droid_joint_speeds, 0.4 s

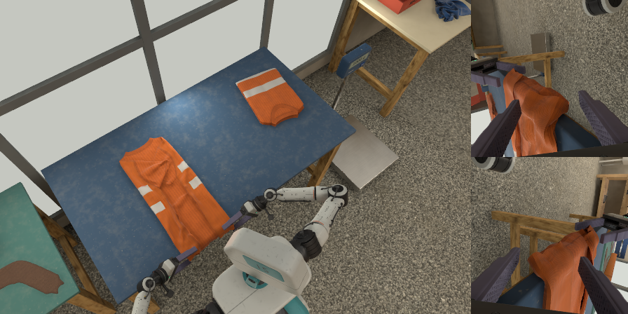R joints 41 70 -70 118 -56 37 -163, 362 -103 -3, 8 86 -50, 8 50 86, 90. L joints 21 71 -47 118 -60 42 -161, 357 122 -2, 10 -86 -50, -9 49 -87, 89. Torso joints 277. Base. Camera -78 250 1684, 38 -31 -87, -60 -80 3

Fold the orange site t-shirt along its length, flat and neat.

[0.03, -0.05, -0.03, 0.03, -0.11, -0.05, 0.12, 0.30, 0.04, -0.06, -0.04, 0.02, -0.11, -0.03, 0.11, 0.31, 0.000, 0.000, 0.000, 0.000]
